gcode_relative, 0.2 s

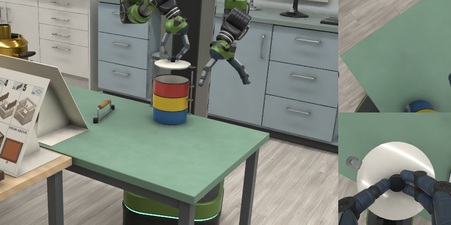R 417 19 256, 36 3 -93, 20 -98 5, 14, tips 0 -15 144, 12 17 146, -12 17 146. L 539 220 201, 31 17 -93, 48 -88 0, 126, tips 0 88 137, 12 -87 139, -12 -87 138. Base. Camera 2219 285 670, -93 -14 -33, -17 98 5

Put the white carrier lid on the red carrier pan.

T1 G91 G1 X0.6 Y-0.4 Z-7.6 A0.0 B0.0 C0.0 S0.1
